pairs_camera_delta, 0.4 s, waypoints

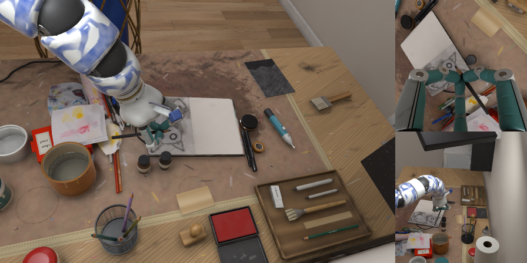R -84 0 623, 26 49 83, -84 54 -5, 4, tips 0 -11 131, 11 6 131, -7 2 131. Camera 662, 16 -56 -81

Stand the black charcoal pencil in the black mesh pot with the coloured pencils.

position x=-33 y=+34 z=-119 rotation rx=-1.6 ry=+24.7 rz=-20.7 grip=-4 thumb thumb_x=+0 thumb_y=+3 thumb_z=-2 index index_x=-7 index_y=-3 index_z=-4 middle middle_x=+6 middle_y=-1 middle_z=-4
